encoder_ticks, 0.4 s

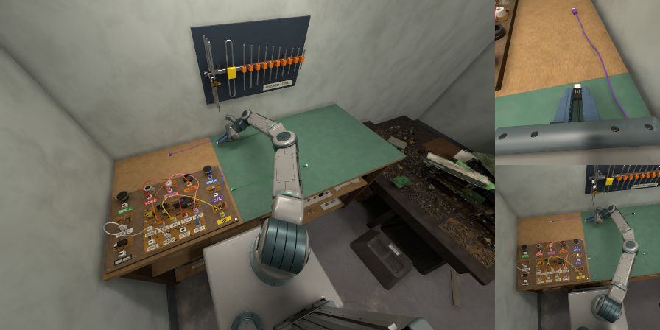R joints 37 92 71 49 -23 67 87, 747 0 46, 10 79 -61, 99 -12 1, 13. Torso joints 520. Base. Camera -6 122 745, 58 -23 -78, -37 -93 0
2470,3090,2856,2603,1785,2809,3039,13,520,0,0,2048

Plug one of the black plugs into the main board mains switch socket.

2508,3062,2853,2718,1755,2697,3010,0,520,0,0,2048
